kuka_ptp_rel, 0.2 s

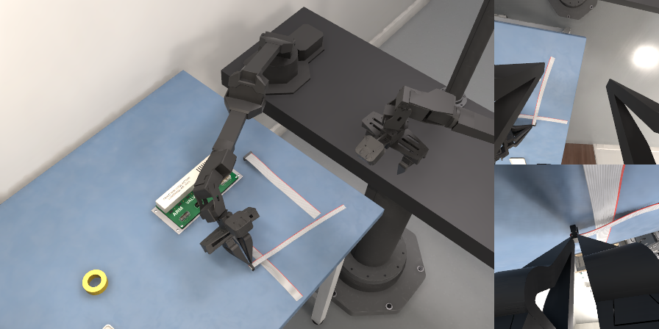R joints 24 66 24 42 69 -66, 622 -81 26, 8 72 -69, -99 13 3, 5. L joints 63 29 49 -2 104 57, 288 44 197, 2 4 -100, 9 99 4, 66. Camera 1034 296 1217, -42 -39 -82, -67 74 0

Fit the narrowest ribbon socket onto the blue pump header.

R: PTP_REL {A1 -0.13, A2 -0.19, A3 0.04, A4 -0.03, A5 0.44, A6 0.06}
R: GRIP(0.0)
